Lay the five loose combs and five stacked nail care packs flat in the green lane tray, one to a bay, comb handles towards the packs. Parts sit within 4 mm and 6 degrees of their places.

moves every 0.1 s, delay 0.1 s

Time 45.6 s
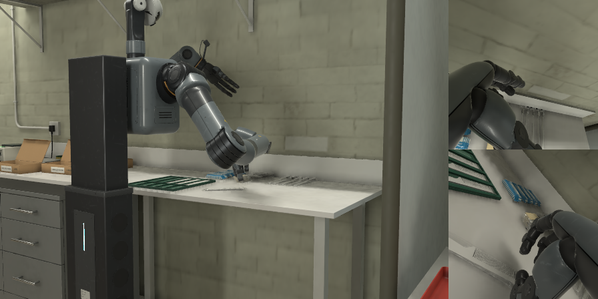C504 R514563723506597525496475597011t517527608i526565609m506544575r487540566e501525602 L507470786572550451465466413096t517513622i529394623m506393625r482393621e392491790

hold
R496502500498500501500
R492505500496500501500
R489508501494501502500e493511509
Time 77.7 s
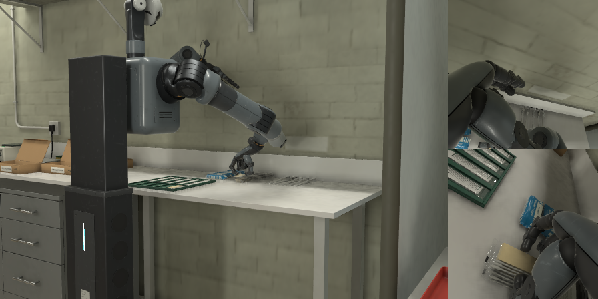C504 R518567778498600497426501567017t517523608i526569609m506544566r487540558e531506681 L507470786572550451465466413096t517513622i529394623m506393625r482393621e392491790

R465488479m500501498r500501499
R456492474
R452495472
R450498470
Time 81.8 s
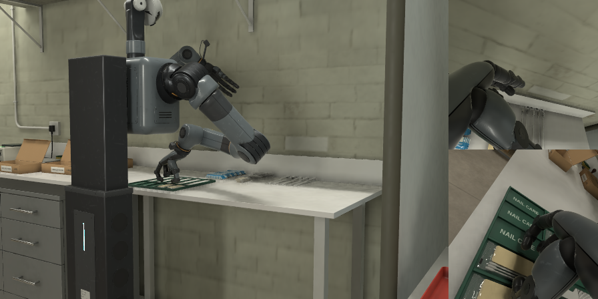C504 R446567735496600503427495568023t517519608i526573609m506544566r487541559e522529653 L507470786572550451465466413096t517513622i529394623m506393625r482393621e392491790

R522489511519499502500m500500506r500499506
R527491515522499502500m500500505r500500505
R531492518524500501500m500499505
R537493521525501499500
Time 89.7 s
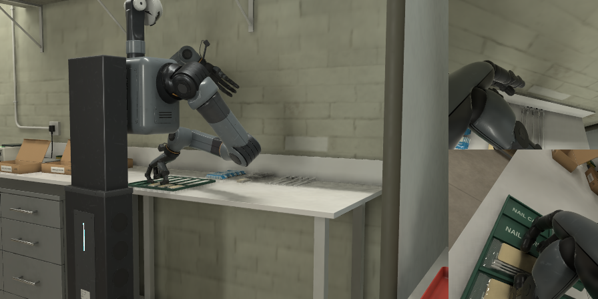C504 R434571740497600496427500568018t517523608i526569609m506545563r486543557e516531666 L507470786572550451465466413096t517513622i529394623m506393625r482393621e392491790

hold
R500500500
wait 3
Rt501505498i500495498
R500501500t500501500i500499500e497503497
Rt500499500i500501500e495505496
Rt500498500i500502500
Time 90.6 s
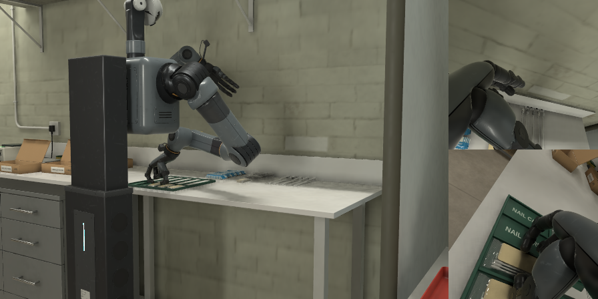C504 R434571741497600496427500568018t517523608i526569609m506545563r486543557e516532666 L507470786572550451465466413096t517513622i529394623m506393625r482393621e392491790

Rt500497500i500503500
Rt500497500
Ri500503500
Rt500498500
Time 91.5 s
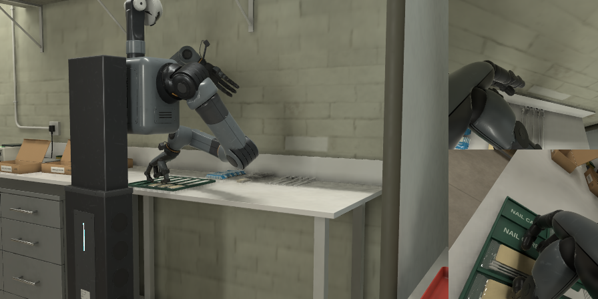C504 R434570741497600497426500568024t517519608i526573609m506545563r486543557e514534664 L507470786572550451465466413096t517513622i529394623m506393625r482393621e392491790

R521488508516501504500i500499500m500500506r500499505
R528490511521500504500m500500506r500499505
R534492514524500503500t501501500m500500505r500499505
R538493516525501502500m500499504
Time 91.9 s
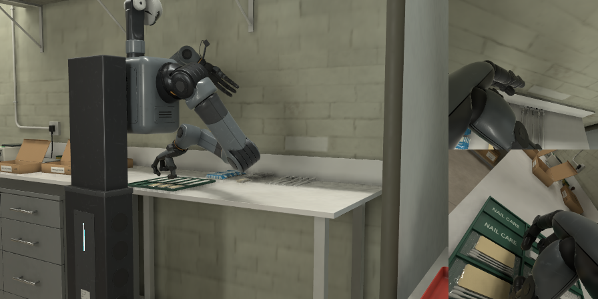C504 R442564745492598520427481565023t517519608i526572609m506545570r487541563e516534651 L507470786572550451464466413096t517513622i529394623m506393625r482393621e391491790

R543494519525501500500
R549495521523502497500e523478483
R554496524518503494500m500500501
R557497526513504492500
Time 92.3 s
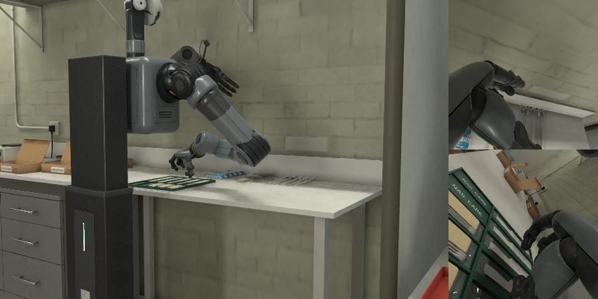C504 R460561754493585552428459556022t518520608i526572609m506544574r487540566e523527640 L507470786572550451464466413096t517513622i529394623m506393625r482393621e392491790

R557498527507504492500
R555499526501504492500
R556499526494504492500
R556500526488503494500
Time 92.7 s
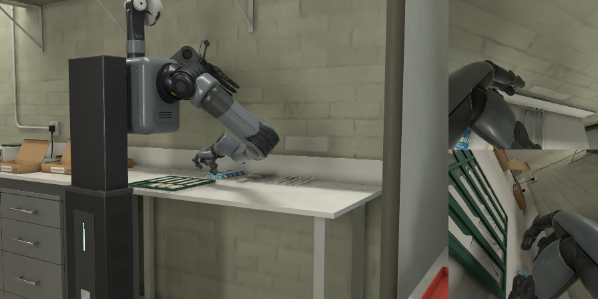C504 R485560765505579562426462555021t518520608i526572609m506544575r487540566e529521642 L507470786572550451465466413096t517513622i529394623m506393625r482393621e392491791

R556500526483503497500
R552502525480503500500
R545502522480502502500
R536502517483501503500
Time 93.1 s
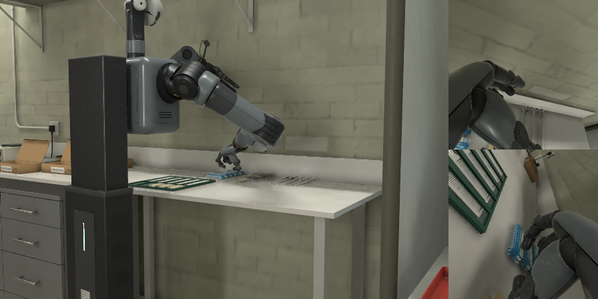C504 R508561776511590542427479565021t518520608i526572609m506544575r487540566e535513657 L507470786572550451465466413096t517513622i529394623m506393625r482393621e392491791

R526502513488500503500
R518502508492500502500
R509501503
hold
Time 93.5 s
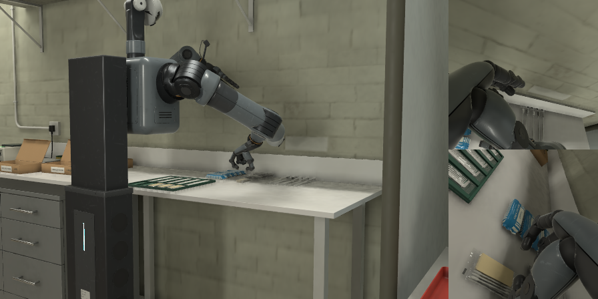C504 R521562781507597523427489568021t518520608i526572609m506544575r487540566e534509670 L507470786572550451465466413096t517513622i529394623m506393625r482393621e392491790

R499500500
hold
R500501500499500500500
R500503499498500501500
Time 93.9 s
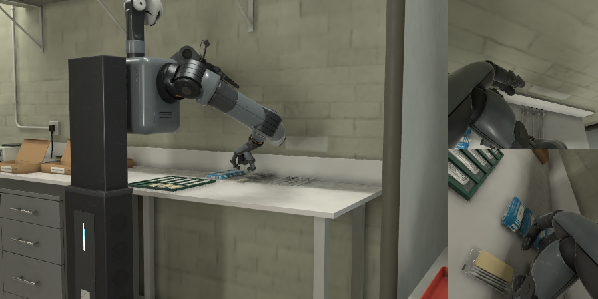C504 R521562781507597523427489568021t518520608i526572609m506544575r487540566e534509671 L507470786572550451465466413096t517513622i529394623m506393625r482393621e392491790

R500506499496500501500
R499508498493499502500
R499509498491499503500
R499511498489499504500
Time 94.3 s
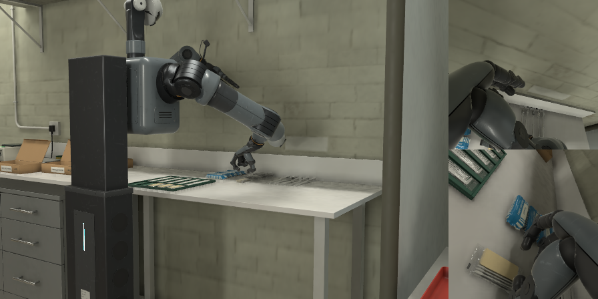C504 R521565780505599516427492568021t518520608i526572609m506544575r487540566e533508673 L507470786572550451465466413096t517513622i529394623m506393625r482393621e392491790

R499512498489499504500
R500512498490499503500
R500511499492499502500
R500510499495500501500
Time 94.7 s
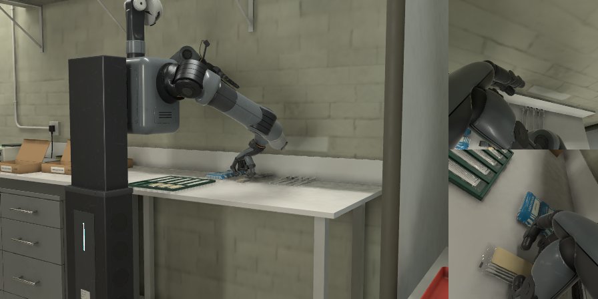C504 R521570779499600501426499568021t518520608i526572609m506544575r487540566e531508681 L507470786572550451465466413096t517513622i529394623m506393625r482393621e392491790

R499507499498500501500
R500504499
hold
hold
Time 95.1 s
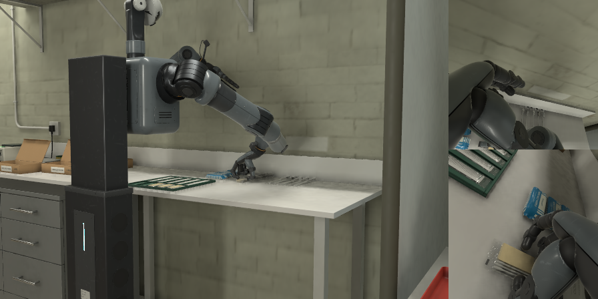C504 R520573779497600496426501567021t518520608i526572609m506544575r487540566e529508684 L507470786572550451465466413096t517513622i529394623m506393625r482393621e392491790

Rt500501500i500498500
Rt500505500i500495500
hold
Ri500495500
Rt500500499i500498499
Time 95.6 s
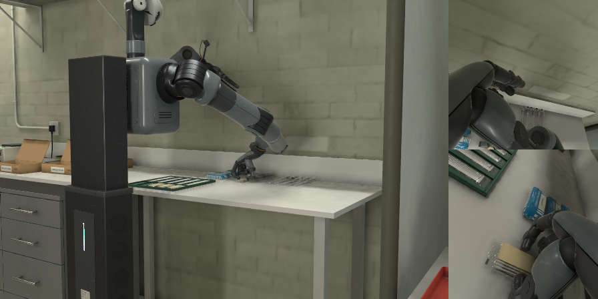C504 R520573779498600496426501567018t517523608i526569610m506544575r487540566e529508684 L507470786572550451465466413096t517513622i529394623m506393625r482393621e392491790

Rt500502499i500496498m500500498r500500498
Rm500500497r500500497
Rt501505498i500495498
Rt501506498m500500497r500500497
Ri500494498m500500497r500500497
Rt501507498i500493498m500500497
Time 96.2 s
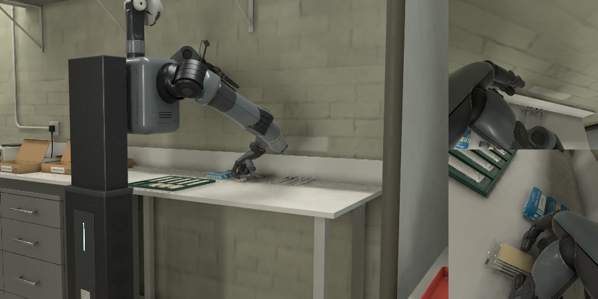C504 R521573779498600496426501567018t517522608i526569609m506544572r487540563e529508684 L507470786572550451465466413096t517513622i529394623m506393625r482393621e392491790

Ri500492497m500500497r500500497
Rt501508498m500500497
R500497500
R499493500m500500497r500501498
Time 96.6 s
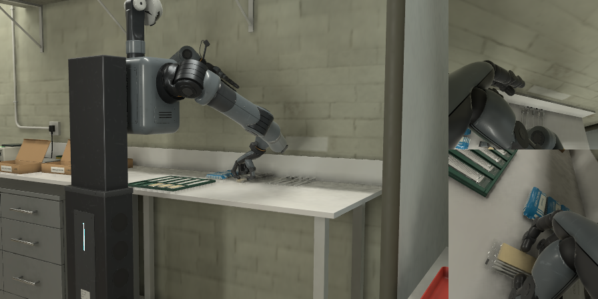C504 R520573779498600496426501567018t517522608i526569609m506544567r487541559e529508684 L507470786572550451465466413096t517513622i529394623m506393625r482393621e392491790

R494487498
R486484495
R474485491m500501498r500501499
R462488488
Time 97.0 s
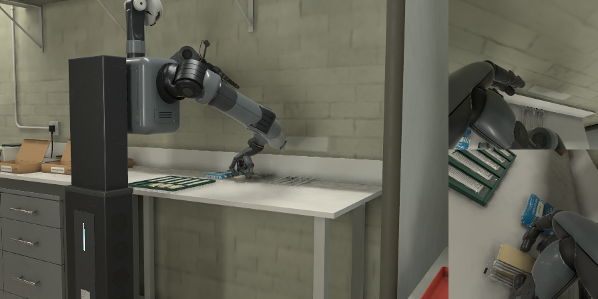C504 R518568778498600497426501567018t517522608i526569609m506544565r487541558e531507681 L507470786572550451465466413096t517513622i529394623m506393625r482393621e392491790

R453491485
R447493483
R445495482
R444496481
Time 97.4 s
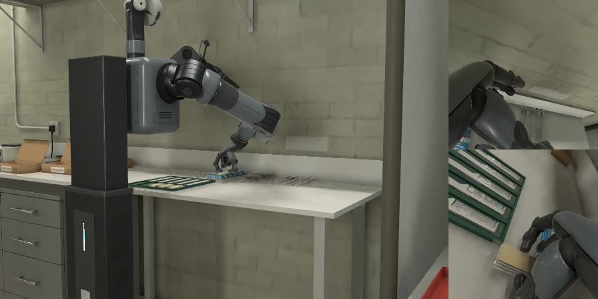C504 R499564772498600496426501567018t517522608i526569609m506545564r487542557e534506675 L507470786572550451464466413096t517513622i529394623m506393625r482393621e392491790

R444498481
R444499482
R444500482500500500500
R443500482
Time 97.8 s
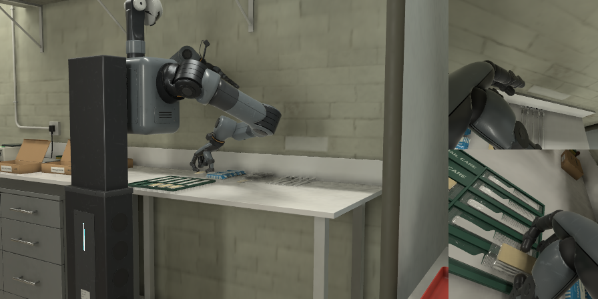C504 R475563763498600496426501567018t517522608i526569609m506545564r487542557e534507674 L507470786572550451464466413096t517513622i529394623m506393625r482393621e392491790

R444501482
R444502482
R445504481e483515514
R446505481e469540501
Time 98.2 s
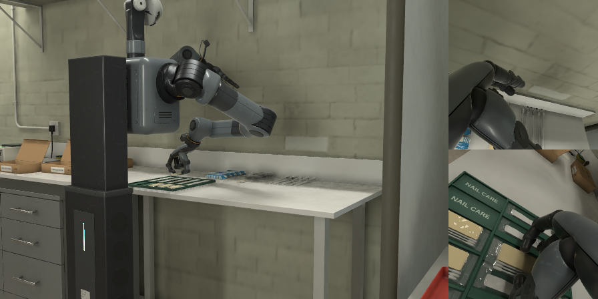C504 R450564756498600496426501568018t517522608i526569609m506545564r487542557e530509680 L507470786572550451465466413096t517513622i529394623m506393625r482393621e392491790

R452506483e459554490
R460505487e458548487
R470505490500501500500e467532491
R478506493e477520494
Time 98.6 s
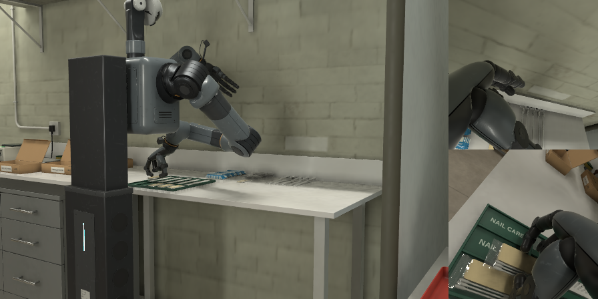C504 R430566749498600496426501568018t517522608i526569609m506545564r487542557e515527678 L507470786572550451465466413096t517513622i529394623m506393625r482393621e392491790

R488504496e488510497
Re496503498
hold
hold
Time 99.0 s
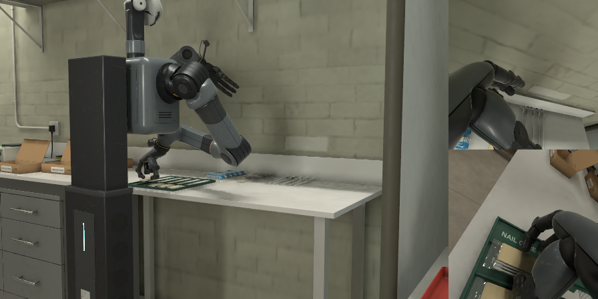C504 R424567747498600496427501568018t517522608i526569609m506545564r487542557e509532676 L507470786572550451465466413096t517513622i529394623m506393625r482393621e392491790

R500505500500499500500e497504497
R500509501e494507494
R500511501e492508493
R500510500e493507493
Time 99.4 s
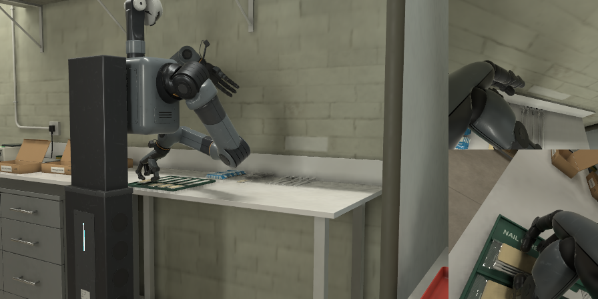C504 R424569747498600496426501568018t517522608i526569609m506545564r487542557e508534675 L507470786572550451465466413096t517513622i529394623m506393625r482393621e392491790

R499506500e495504496
R500502500e498501498
hold
hold
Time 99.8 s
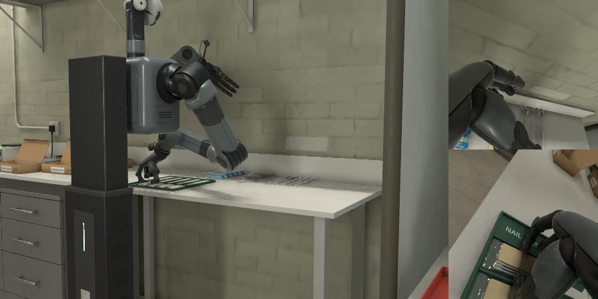C504 R424571747498600496426501568018t517522608i526569609m506545564r487542557e506535673 L507470786572550451465466413096t517513622i529394623m506393625r482393621e392491790

R500500500
hold
Rt502509497r500501499
hold
Rt502508497i500493498
R500501500t501503499i500497499
Rt500499500i500501500r500499501e495504496
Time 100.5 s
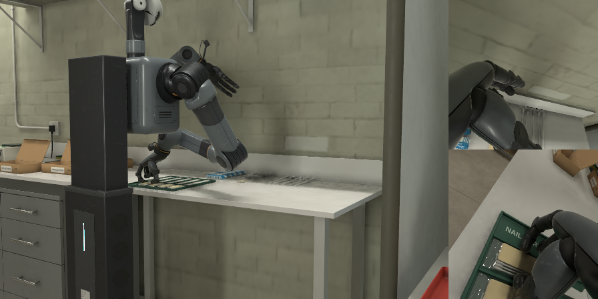C504 R424571747498600496426501568018t517522608i526569609m506545564r486543556e506535673 L507470786572550451465466413096t517513622i529394623m506393625r482393621e392491790

R500502500
Rt499497500i500502500
Ri500503500
Rt499497500i500504500
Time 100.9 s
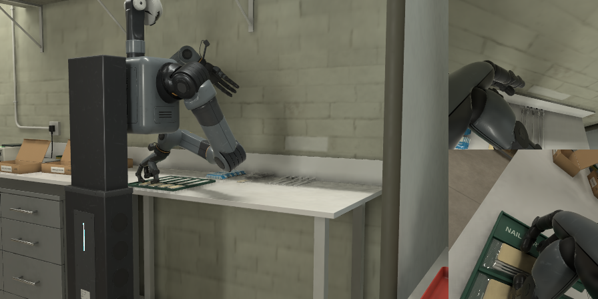C504 R424572747498600496426501568019t517522608i526569609m506545564r487542557e504536672 L507470786572550451465466413096t517513622i529394623m506393625r482393621e392491790

Rt500497501
Ri500503501
R500497499e497502498
R501492499e495504497
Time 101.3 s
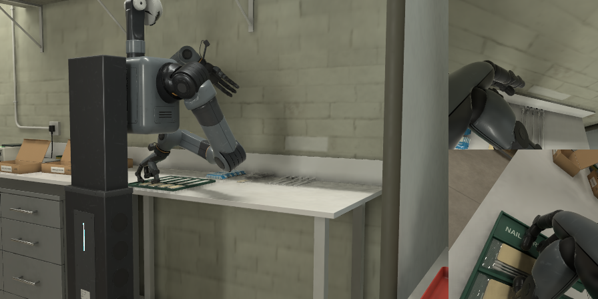C504 R424571747498600496426501568023t517519608i526572608m506545564r487542557e504536672 L507470786572550451465466413096t517513622i529394623m506393625r482393621e391491790

R505488501504500501500t501500500m500499502r500499502e500503492
R511486504510500503500t500501499i500499500m500500506r500499505
R520488506515500505500t500502499m500500506r500499505
R529489508520499506500m500500506r500499506
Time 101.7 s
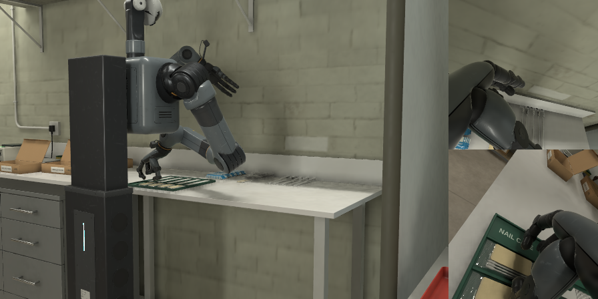C504 R426567748496600503426495568024t517518608i526573609m506544566r487541559e505537669 L507470786572550451465466413096t517513622i529394623m506393625r482393621e392491790

R537491510523499506500m500500505r500499505
R542493513526500504500m500499505e525489461
R547495515526501502500r500500502e528483467
R553496517525501499500e531476475
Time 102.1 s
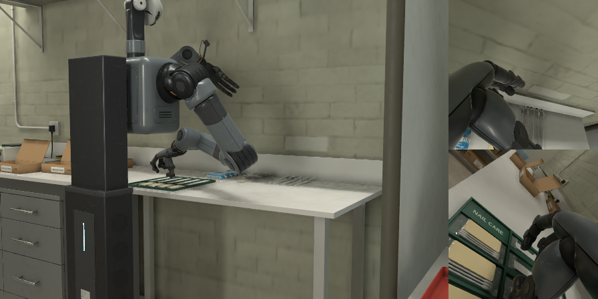C504 R443562755488591539427465559022t517520608i526573609m506544574r487540566e517533650 L507470786572550451464466413096t517513622i529394623m506393625r482393621e392491790

R559497520521502495500e531472486
R562498521515503493500
R563498522508504491500
R562499522503504490500
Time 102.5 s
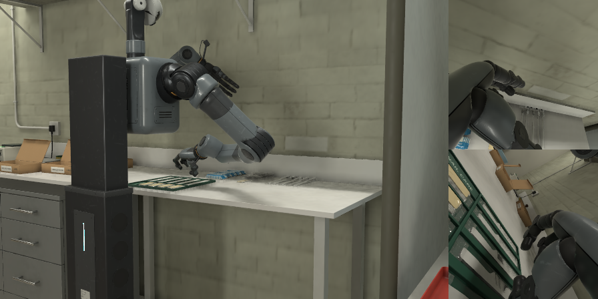C504 R464561762494579561426455551022t517520608i526572609m506543575r487540566e527524646 L507470786572550451465466413096t517513622i529394623m506393625r482393621e392491790

R560500521497504491500
R560501521491504492500
R561501522485503494500
R561502522480503497500
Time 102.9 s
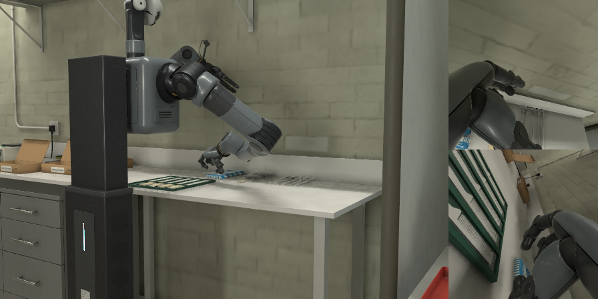C504 R491561771508581558424467556022t517520608i526572609m506543575r487540566e532517650 L507470786572550451465466413096t517513622i529394623m506393625r482393621e392491790

R555502520479502500500
R547502518481501502500
R537503513485501502500
R526503509489501502500
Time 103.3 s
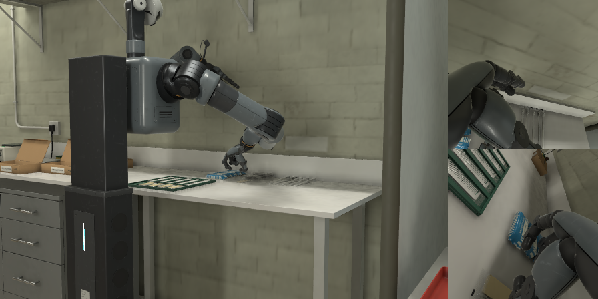C504 R517563780509595530425487565022t517520608i526572609m506543575r487540566e535508668 L507470786572550451465466413096t517513622i529394623m506393625r482393621e392491790

R514502504
R505500501498500500500
hold
R500500500
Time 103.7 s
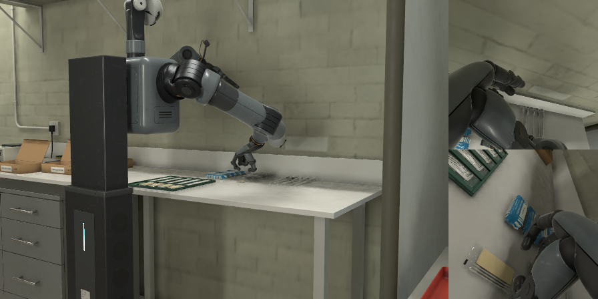C504 R522564781507597522425491566022t517520608i526572609m506543575r487540566e535507672 L507470786572550451465466413096t517513622i529394623m506393625r482393621e392491790

hold
R500502500499500501500
R499505499497501501500
R499507499494501502500
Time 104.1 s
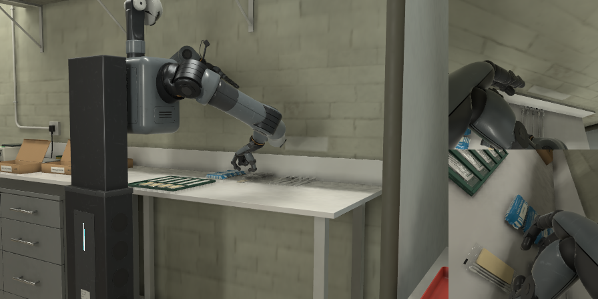C504 R522564781507597522425491566022t517520608i526572609m506543575r487540566e535507672 L507470786572550451465466413096t517513622i529394623m506393625r482393621e392491790

R500509498492501503500
R500510498491502504500
R500512497489503505500
R500512498490503504500
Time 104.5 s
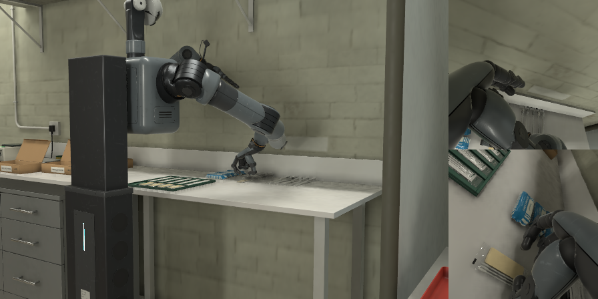C504 R522568780503599511427495568022t517520608i526572609m506543575r487540566e533507677 L507470786572550451465466413096t517513622i529394623m506393625r482393621e392491790

R500511499491502503500
R500510499494501502500
R500509499497501501500
R500506499
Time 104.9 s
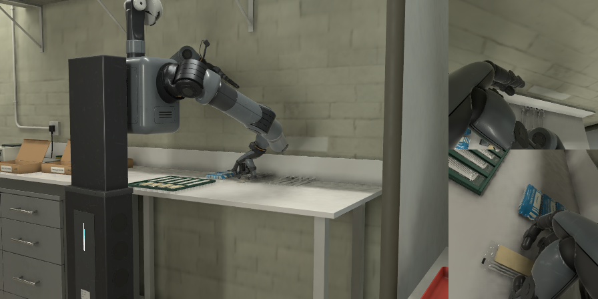C504 R522573779498600498429500571022t517520608i526572609m506543575r487540566e530506683 L507470786572550451465466413096t517513622i529394623m506393625r482393621e392491790

hold
hold
hold
Rt500504500i499495500
Rt500505500
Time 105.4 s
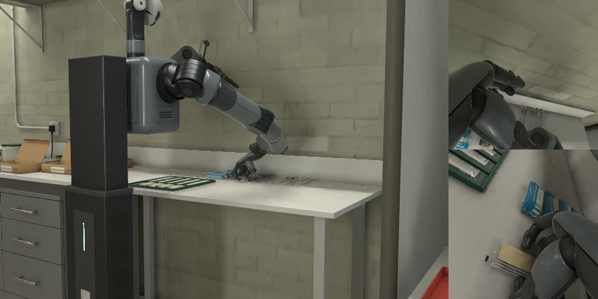C504 R522574779498600497430501571022t517520608i526572609m506543575r487540566e530507683 L507470786572550451465466413096t517513622i529394623m506393625r482393621e392491790

Ri499495500
Rt500499500i500499499
Rt501502499i500496498m500500499r500500499
Rm500500497r500500497
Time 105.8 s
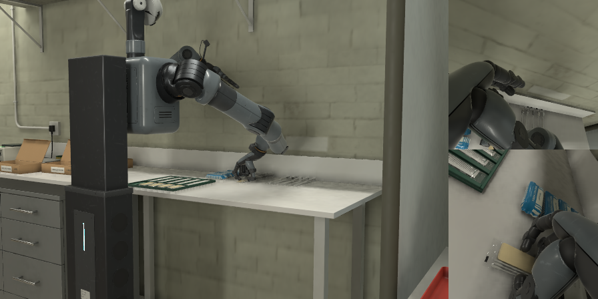C504 R522574779498600497430501571018t517522608i526569609m506543575r487540566e530507683 L507470786572550451465466413096t517513622i529394623m506393625r482393621e392491790

Rt501504499i500496499
Rt501505499i500495499m500500497r500500497
Rm500500497r500500497
Rt500506498i499493498m500500497
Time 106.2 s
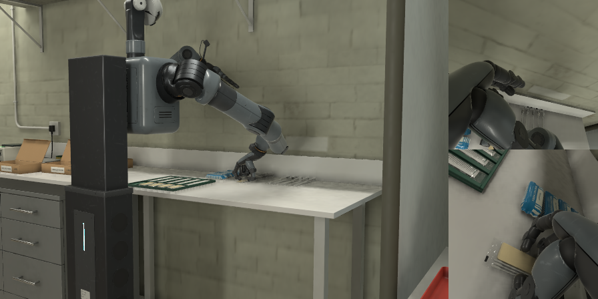C504 R522574779498600497430501571018t517522608i526569609m506544571r487540563e530507683 L507470786572550451465466413096t517513622i529394623m506393625r482393621e392491790

Rt500507498m500500497r500500497
Rt500508497i499492497m500500497
R500499500t501509497i499491497m500500497r500501497
R500495500
